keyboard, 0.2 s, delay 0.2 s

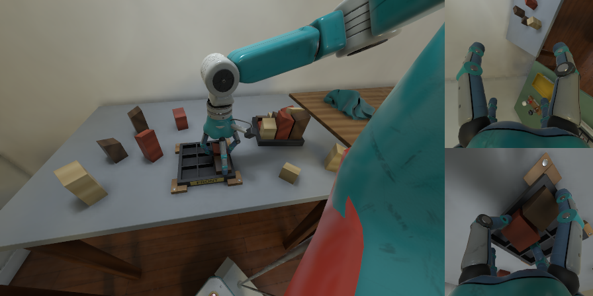R -6 309 317, 0 100 0, -99 0 -16, 36, tips 0 -24 122, 76 0 122, 0 25 122, -78 0 121. L -416 -41 -241, -8 52 85, 92 36 -13, 126, tips 0 73 123, 73 0 123, 0 -73 123, -73 0 123. Base. Head -46 43. Camera 353, 0 68 73, 100 0 0

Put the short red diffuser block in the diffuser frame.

R> f4 x15
